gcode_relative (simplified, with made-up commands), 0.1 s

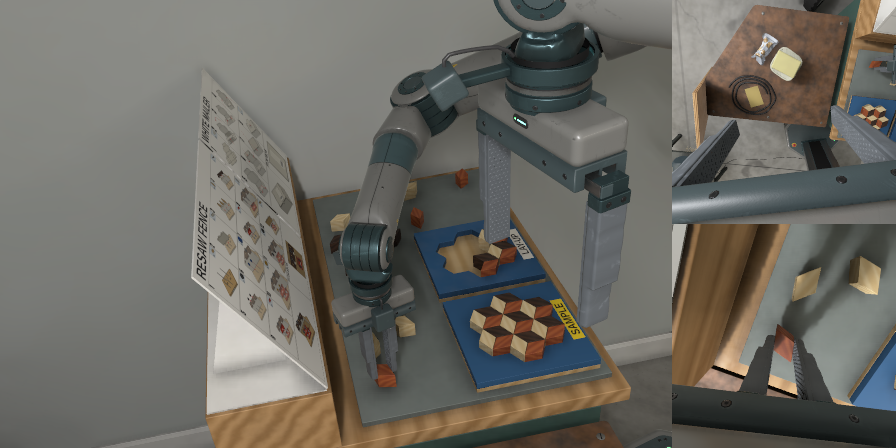R 658 -210 60, 0 0 -100, -100 0 0, 26. L 647 199 549, 0 0 -100, 0 -100 0, 128. Base. Camera 965 610 955, -26 -79 -56, -91 39 -13

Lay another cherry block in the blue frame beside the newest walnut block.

T1 G91 G1 X-9.9 Y-5.6 Z10.4 A0.0 B-0.1 C3.6 S13.9
T2 G91 G1 X0.2 Y0.3 Z-0.1
